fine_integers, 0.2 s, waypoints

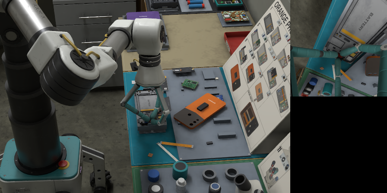R 406 -268 1, 1 -23 -97, 100 5 0, 10, tips 0 -9 166, 11 4 166, -13 5 167. Base. Camera 343 -1325 958, 3 78 -62, 100 -5 0
40608,-26829,142,20507,21463,-2419,1006,0,-860,16595,1132,429,16640,-1265,496,16728,0,0,0

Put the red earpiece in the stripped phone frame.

40632,-26858,175,20507,21462,-2428,1302,0,-946,16598,1432,529,16740,-1201,497,16738,1,4,1
